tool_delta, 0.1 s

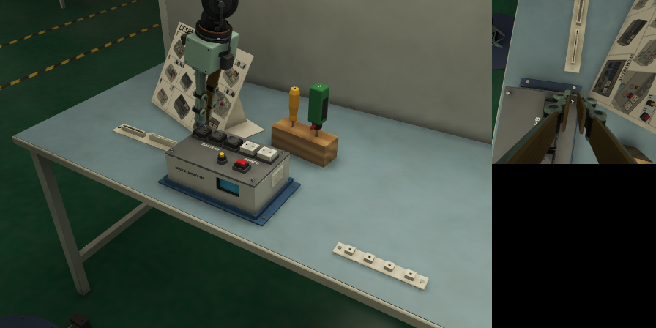R -133 609 1150, -19 97 13, 55 0 83, 14. Base. Camera 759, -1 56 83, 100 2 0

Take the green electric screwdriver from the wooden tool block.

R498508455500497502540
